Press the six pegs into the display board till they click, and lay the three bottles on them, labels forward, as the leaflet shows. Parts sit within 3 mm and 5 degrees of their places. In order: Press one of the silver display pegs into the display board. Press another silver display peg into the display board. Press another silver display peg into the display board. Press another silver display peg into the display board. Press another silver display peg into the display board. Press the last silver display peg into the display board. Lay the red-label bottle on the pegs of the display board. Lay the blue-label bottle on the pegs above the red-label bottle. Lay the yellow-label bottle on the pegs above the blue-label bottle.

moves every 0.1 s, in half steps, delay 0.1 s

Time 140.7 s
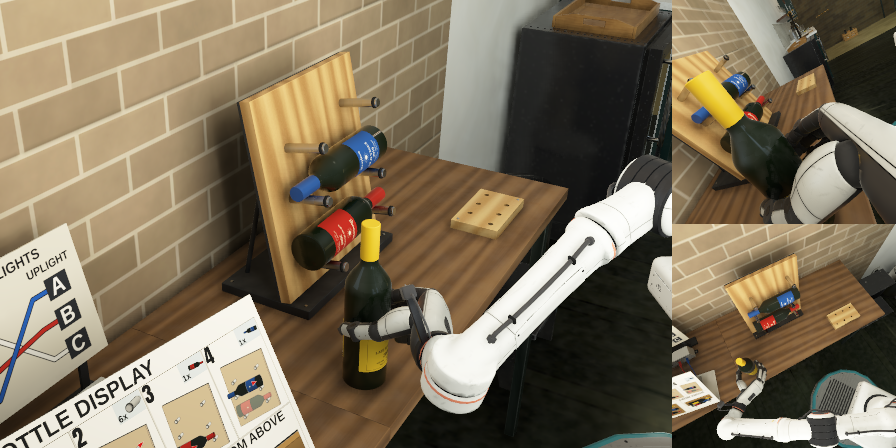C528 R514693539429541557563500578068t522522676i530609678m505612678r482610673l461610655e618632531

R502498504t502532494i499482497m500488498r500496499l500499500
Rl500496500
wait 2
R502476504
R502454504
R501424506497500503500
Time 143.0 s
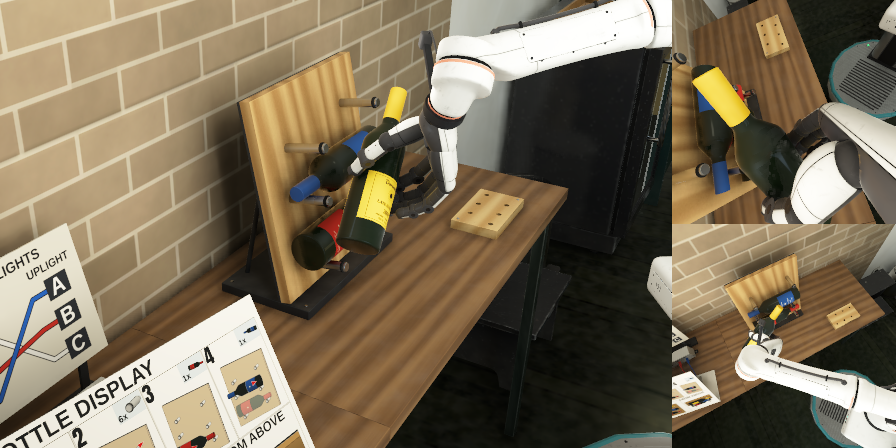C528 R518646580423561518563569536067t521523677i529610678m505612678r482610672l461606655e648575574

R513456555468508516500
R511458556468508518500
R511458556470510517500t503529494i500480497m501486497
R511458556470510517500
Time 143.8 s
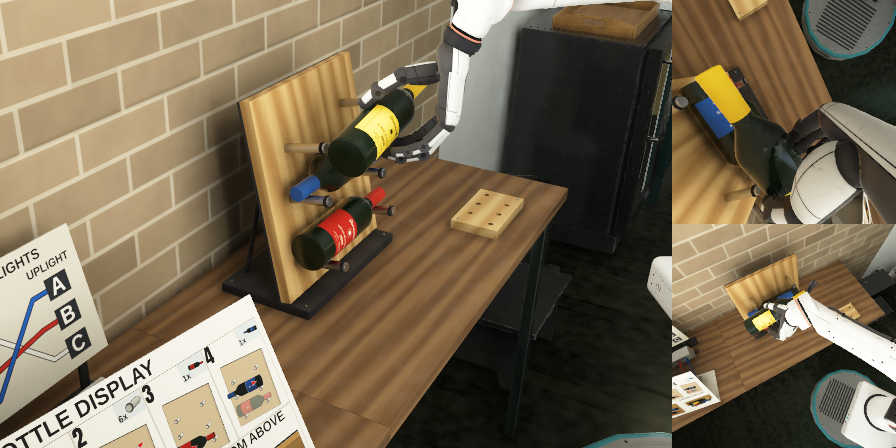C528 R519630604410544505543589488067t524524676i530612678m505613679r482610672l461606655e664569585

R485478546486506513500
R480488535491504508500
R483496520495502504500
R489498509t498528494
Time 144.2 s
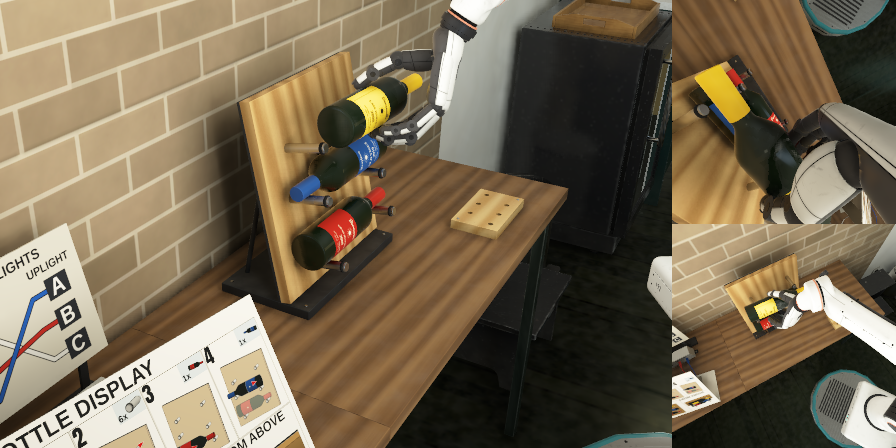C528 R515628611408539505537591480067t524524677i530612678m505613679r482610672l461606655e661570588

R497492503
hold
hold
hold
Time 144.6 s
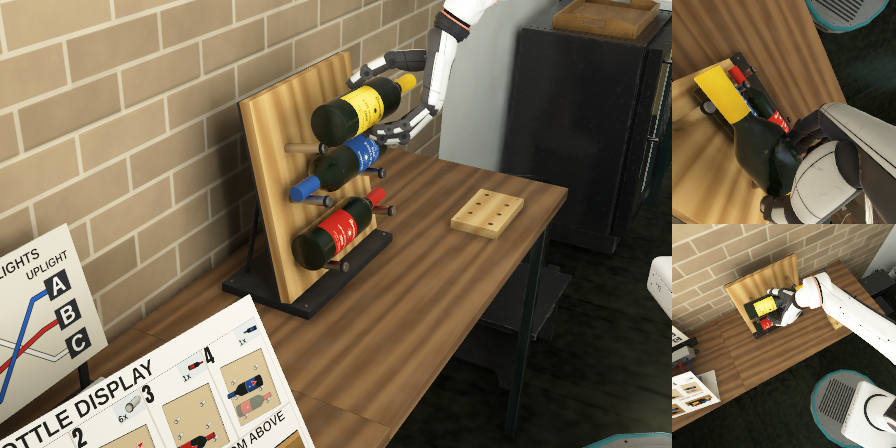C528 R513629612408538505537591480067t523524677i530612678m505613679r482611672l461606655e660570588

hold
R503494501498500501500
R493496505498498501500
R478500514497494499500
R462502523497490499500
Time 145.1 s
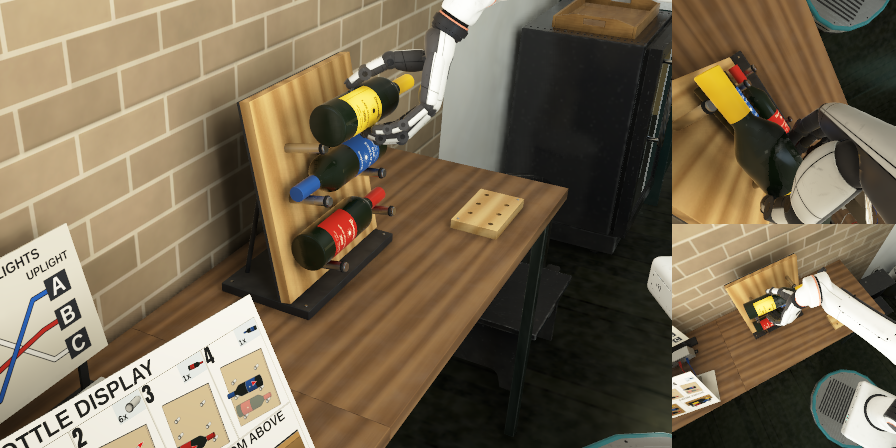C528 R510629614408539502538590480067t523524677i530612678m505613679r482611672l461606655e657572589

R454504529497490499500
R450506530498494501500t498528495m501485496r501496500
R449506528
R458504524
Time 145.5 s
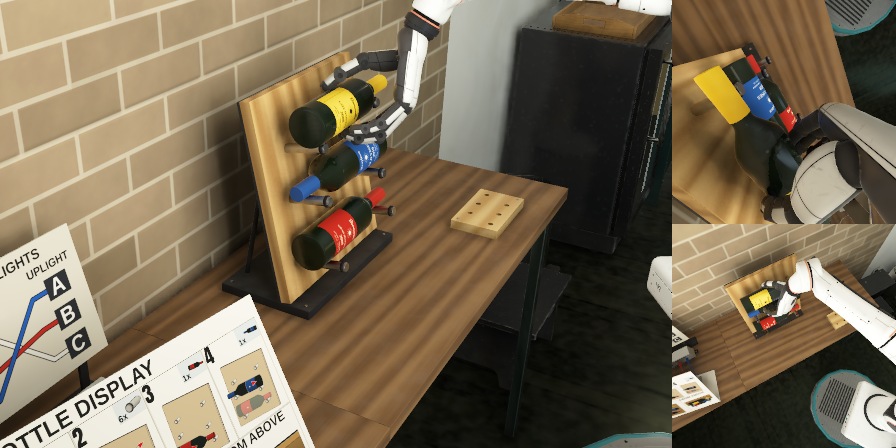C528 R499632619409540497540590481067t522524677i530612678m506614679r483611673l461606655e644578594

R471500519499500503500
R483496512
R490492507
R493492505
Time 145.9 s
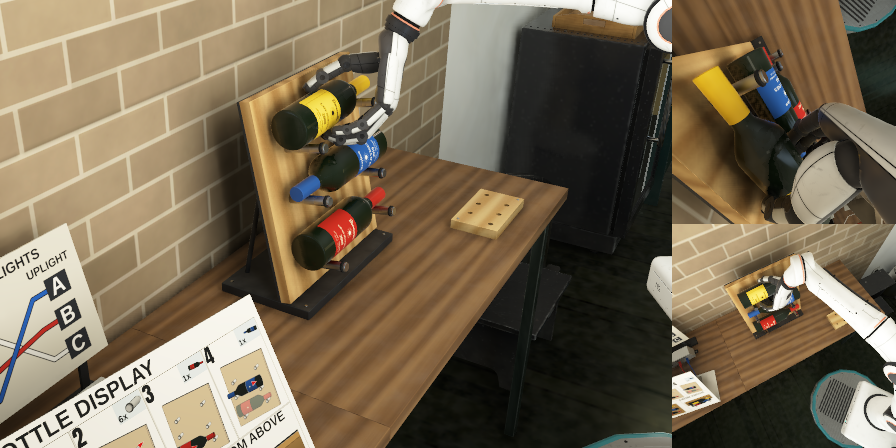C528 R493634623408540497540590480067t522524677i531612678m506614679r483612673l461606655e638583597

R499494503
R501494502
hold
hold
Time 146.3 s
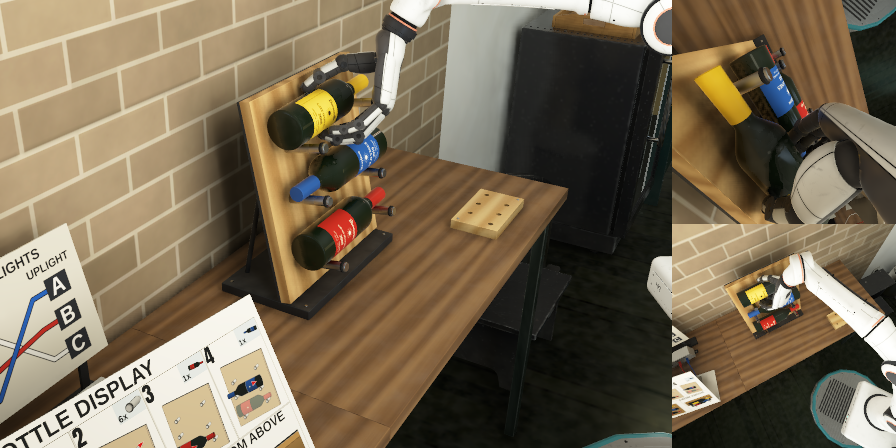C528 R493634623408540497540590480067t521524677i530612678m506614679r483612673l461606655e637583597

R504500500499498503500
R506506499498498505500
R506512499497498503500
R506510499
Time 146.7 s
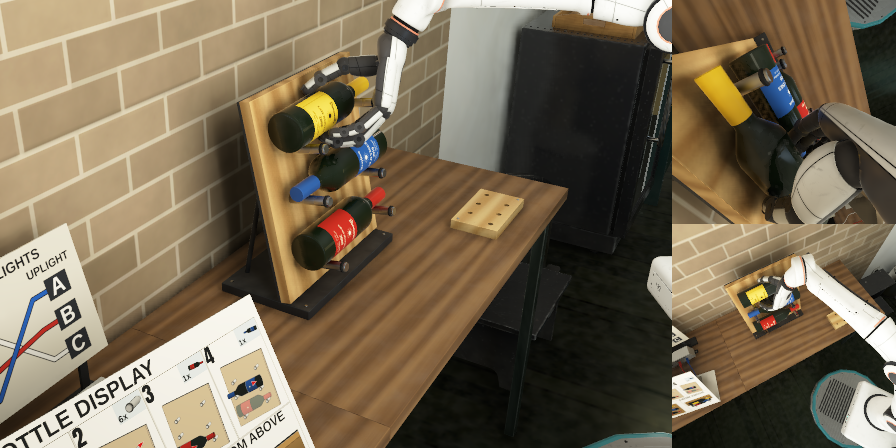C528 R493636623407537496537591480067t521524677i530612678m506614679r483612673l461606655e639582597

hold
R504504498
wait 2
R502504499t500523496i499486498m500490497
Rt500508499i500495499m500497499r500499500
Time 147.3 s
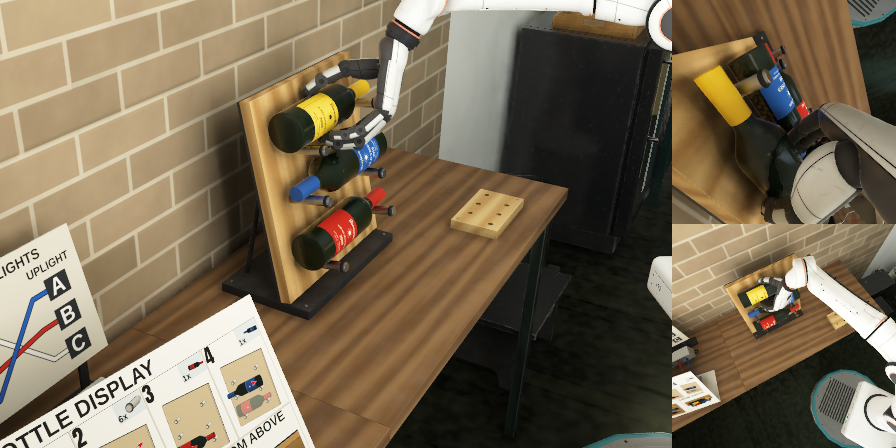C528 R493637623407537496537591480068t521522677i530609678m506612678r483610673l461606655e639582597

R500502500502498499500t500501500i500501500m500501500r500501500l500501500
Rt500499500i500502500m500502500r500503500l500502500
R502500499i500503500m500503500r500503500l500503500
R502498499t500499500i500503500m500503500r500504500l500503500
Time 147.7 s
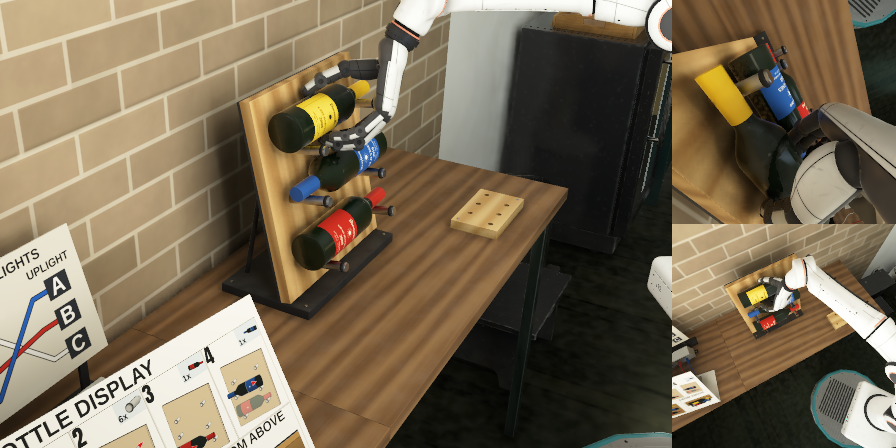C528 R493637623407537496538591480072t521519677i530611678m506613678r483611673l461607655e638582597

Rt500495500i500506500m500506500r500506500l500507500
R506496499t500490500i500510500m500510500r500511500l500517500
R527486502t500488500i500511500m500511500r500512500l500517499
R553474501t500493500m500506500
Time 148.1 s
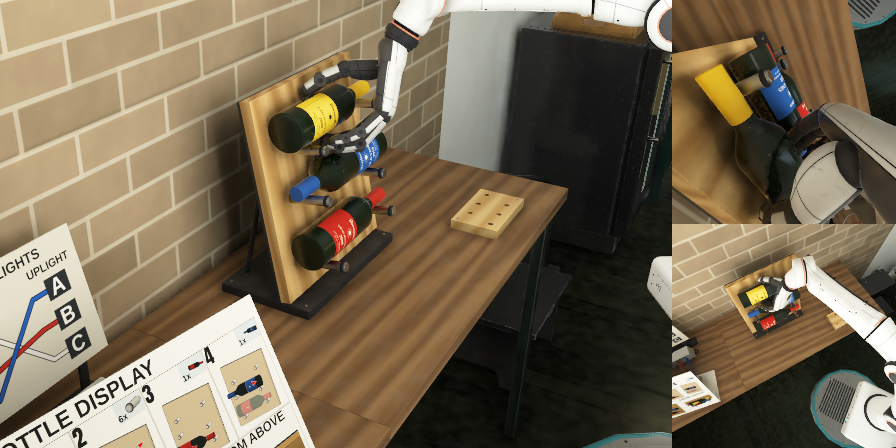C528 R494637623408538496538590481087t521512677i530619678m506622678r483620673l460622656e640581596

R575462496l501503499
R582456489
R581450476
R575448468
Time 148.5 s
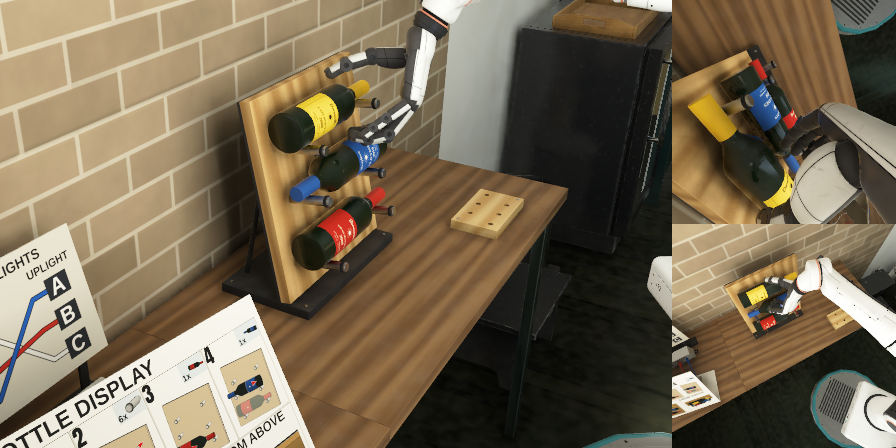C528 R512627621407537496537591481096t521507677i530625678m506626678r483626673l461628655e657572592

R556456469
R538470477
R520484487
R510490493
